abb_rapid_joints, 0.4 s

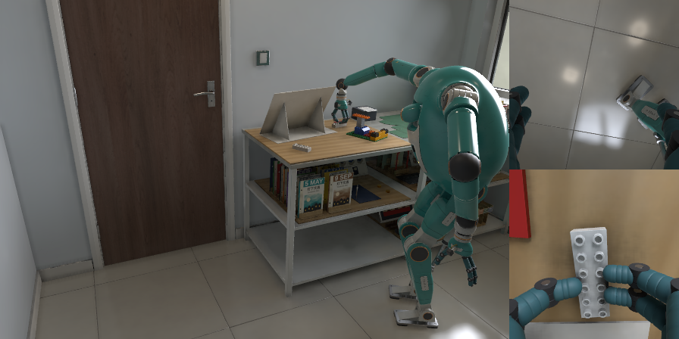R joints 68 92 -79 67 109 -65 -144, 431 -625 815, -1 -1 -100, -67 74 0, 19, tips 0 -20 130, 12 16 131, -12 16 131. L joints 25 71 -111 106 -21 -38 -107, -8 395 521, 0 -1 -100, 67 -75 1, 126, tips 0 75 145, 12 -74 147, -12 -74 147. Torso joints 448. Base. Camera 538 1809 1480, 16 -91 -38, -99 -17 0
T_ROB_R: MoveAbsJ [67.9,91.6,-79.5,67.2,108.9,-65.0,-143.9], vmax, fine, tool0;
T_ROB_R: g_MoveTo 18.6;
T_ROB_R: Set_thumb [0.0,-19.6,129.5];
T_ROB_R: Set_index [11.5,15.9,130.6];
T_ROB_R: Set_middle [-11.5,16.2,130.7];
T_ROB_L: MoveAbsJ [25.1,70.6,-111.4,106.4,-21.2,-38.2,-106.8], vmax, fine, tool0;
T_ROB_L: g_MoveTo 126.1;
T_ROB_L: Set_thumb [0.0,75.1,145.5];
T_ROB_L: Set_index [11.5,-74.0,146.6];
T_ROB_L: Set_middle [-11.5,-74.0,146.6];
Set_torso [448.4];
Set_base [0.0,0.0,0.0];

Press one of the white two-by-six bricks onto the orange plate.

T_ROB_R: MoveAbsJ [71.3,99.0,-76.3,75.9,107.4,-70.9,-142.3], vmax, fine, tool0;
T_ROB_R: g_MoveTo 3.5;
T_ROB_R: Set_thumb [0.0,-17.2,128.6];
T_ROB_R: Set_index [11.5,14.6,130.2];
T_ROB_R: Set_middle [-11.5,13.3,129.6];
T_ROB_L: MoveAbsJ [25.0,70.5,-111.4,106.3,-21.3,-38.2,-106.8], vmax, fine, tool0;
Set_base [0.2,0.1,0.0];
